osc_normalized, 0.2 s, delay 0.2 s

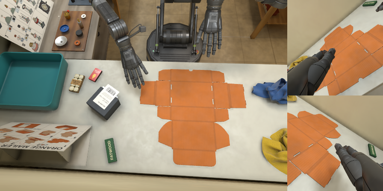R 621 -245 864, -5 25 -97, 97 22 1, 29, tips 56 104 74, 27 143 97, 5 153 102, -17 141 102, -40 122 86. L 497 57 955, 0 0 -100, -100 0 0, 30, tips 55 -104 74, 27 -144 97, 5 -153 102, -17 -145 97, -40 -123 85. Base. Camera 1103 -159 1709, -37 -6 -93, -6 100 -4

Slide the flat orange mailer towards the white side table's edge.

[0.070, 0.040, 0.032, -0.114, -0.028, 0.046, 0.38, 0.000, 0.000, 0.000, 0.000, 0.000, 0.000, 0.000, 0.000, 0.000, 0.000, 0.000, 0.000, 0.000, 0.000, 0.000, 0.000, 0.002, 0.000, 0.000, 0.000, 0.000, 0.37, 0.000, 0.000, 0.000, 0.000, 0.000, 0.000, 0.000, 0.000, 0.000, 0.000, 0.000, 0.000, 0.000, 0.000, 0.000, 0.000, 0.000, 0.000]
